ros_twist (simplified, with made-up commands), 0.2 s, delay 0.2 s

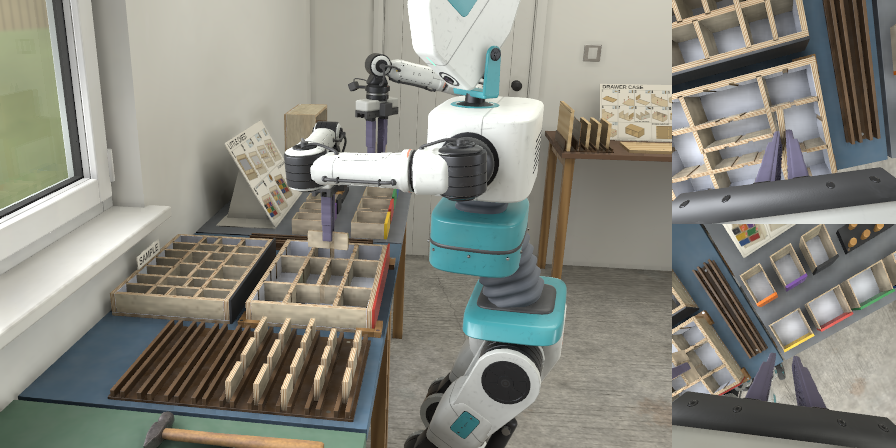R 400 -379 239, 0 0 -100, -45 -89 0, 30. L 426 -60 101, -1 1 -100, 11 -99 -1, 9. Base. Camera -151 1438 666, 33 -89 -32, -94 -35 0

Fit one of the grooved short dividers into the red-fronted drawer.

right_twist: {linear: {x: 0.000, y: 0.000, z: 0.000}, angular: {x: 0.00, y: 0.00, z: 0.00}}
right_gripper: {position: 0.030}
left_twist: {linear: {x: 0.000, y: -0.018, z: -0.013}, angular: {x: -0.01, y: 0.00, z: 0.02}}
left_gripper: {position: 0.000}
cmd_vel: {linear: {x: 0.000, y: 0.000}, angular: {z: 0.00}}
